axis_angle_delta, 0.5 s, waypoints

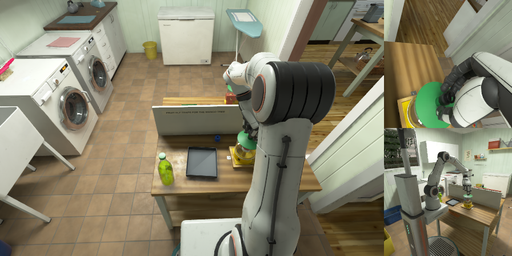R 532 -148 208, 0 1 -100, -73 -69 -1, 33, tips 22 40 177, 34 93 178, 9 94 178, -14 57 89, -30 56 81. Base. Camera 21 153 827, 67 -3 -74, -4 -100 0

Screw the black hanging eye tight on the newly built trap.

position: -0.2 0.1 0.2; rotation: 0.00 0.00 1.00 58.8; gripper: 3.3; thumb: 0.0 0.0 0.0; index: 0.0 -0.1 0.0; middle: 0.0 0.0 0.0; ring: 0.0 0.0 0.4; little: 0.1 -0.1 0.3
base: 0.0 0.0 0.0
